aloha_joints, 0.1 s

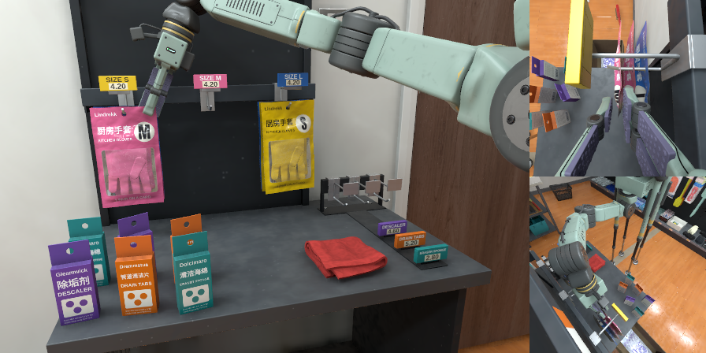R joints 11 102 -75 55 105 -88 149, 854 292 1002, 7 42 -91, 98 -19 -1, 14. Torso joints 604. Base. Camera 48 404 1056, 88 -41 -26, -43 -90 -2
[0.187, 1.783, -1.312, 0.965, 1.838, -1.533, 2.606, 0.12, 0.604, 0.000, 0.000, 0.000]

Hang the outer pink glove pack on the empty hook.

[0.186, 1.783, -1.311, 0.963, 1.837, -1.533, 2.607, 0.00, 0.604, 0.000, 0.000, 0.000]
